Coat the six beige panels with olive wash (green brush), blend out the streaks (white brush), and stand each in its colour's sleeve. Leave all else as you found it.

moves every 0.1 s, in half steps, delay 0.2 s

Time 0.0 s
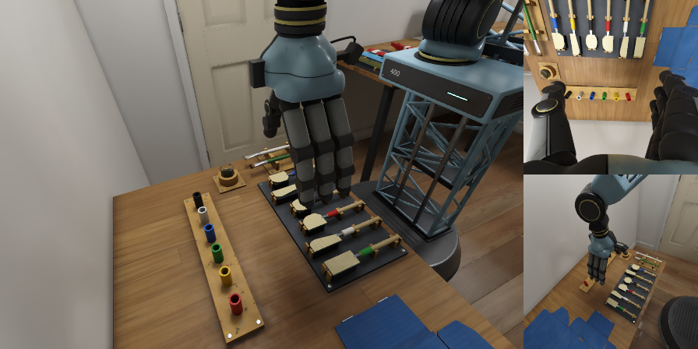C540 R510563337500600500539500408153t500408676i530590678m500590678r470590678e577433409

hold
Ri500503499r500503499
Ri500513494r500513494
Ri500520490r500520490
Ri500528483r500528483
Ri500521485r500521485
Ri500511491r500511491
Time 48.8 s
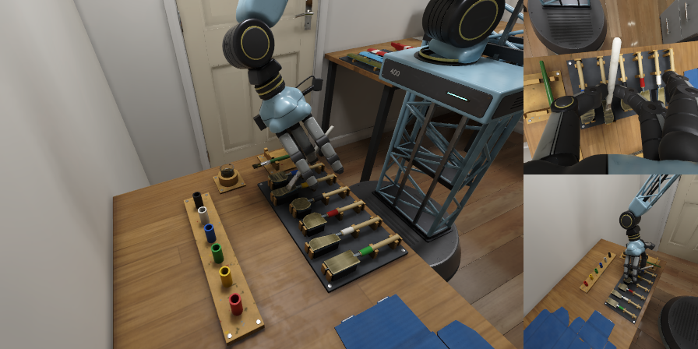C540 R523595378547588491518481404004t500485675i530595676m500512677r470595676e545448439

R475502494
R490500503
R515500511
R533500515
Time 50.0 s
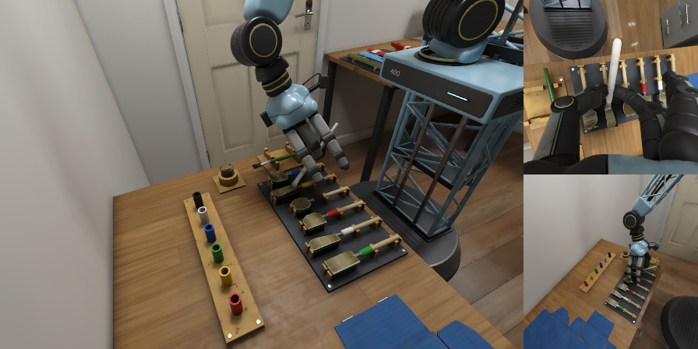C540 R528594382547588491518481404004t500485675i530595676m500512677r470595676e548445441

hold
hold
R489500526
R479504548
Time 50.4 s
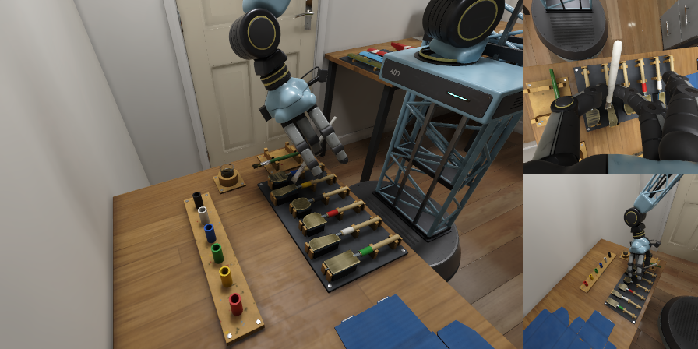C540 R527592384547588491518481404004t500485675i530595676m500512677r470595676e549444442

R483512545
R488520523
R482518498
R469508485
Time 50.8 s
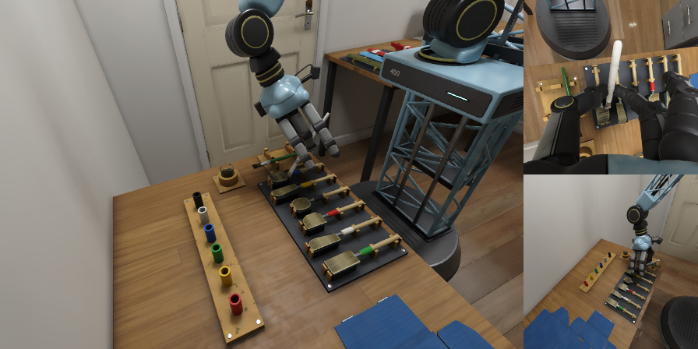C540 R524593391547588491518480404004t500485675i530595676m500512677r470595676e548444445

R458500486
R456500493
R469502504
R489502509
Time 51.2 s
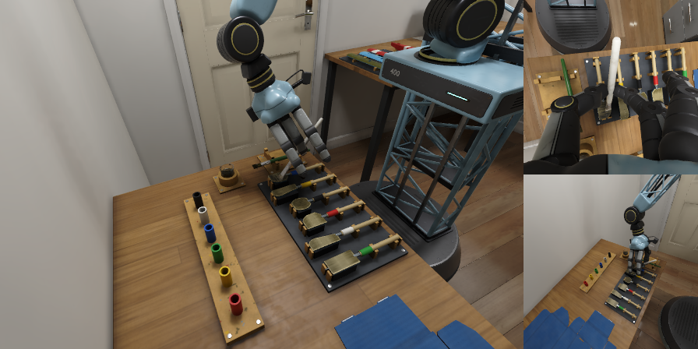C540 R519595389547588491518481404004t500485675i530595676m500512677r470595676e544448444

R516500510
R534500512e518482498
R542500514
R538498517
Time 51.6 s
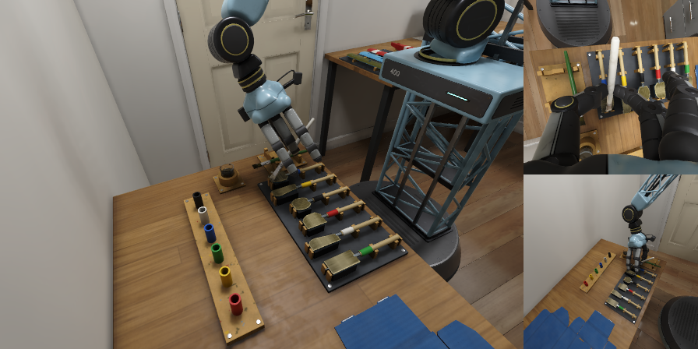C540 R516595390547588491518480404004t500485675i530595676m500512677r470595676e543449445

R519498519
R501498517501500498500
R480500504
R465502490
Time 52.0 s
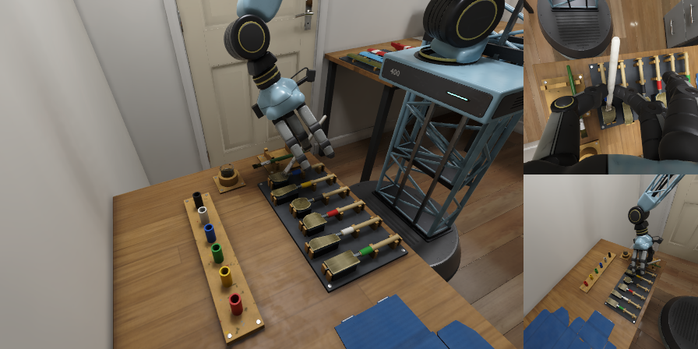C540 R523595394547588491518481404004t500485675i530595676m500512677r470595676e547445446

R460502482
R465500480
R477488486
R491478495
